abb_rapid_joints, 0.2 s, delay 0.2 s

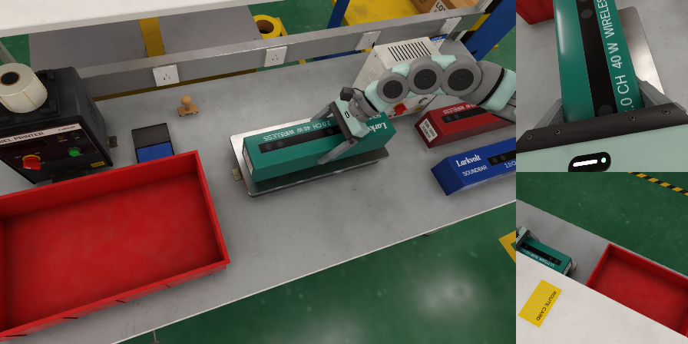R joints 41 1 24 21 76 -21 -54, 410 -370 126, 57 0 -82, 0 -100 0, 99. Torso joints 517. Base. Camera 786 -16 867, -23 -38 -90, -94 32 11
MoveAbsJ [41.1,0.5,24.5,20.6,76.3,-21.4,-54.1], vmax, fine, tool0;
g_MoveTo 98.7;
Set_torso [516.8];
Set_base [0.0,0.0,0.0];

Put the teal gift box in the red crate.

MoveAbsJ [37.8,1.7,25.0,22.5,71.9,-22.5,-41.0], vmax, fine, tool0;
g_MoveTo 89.1;
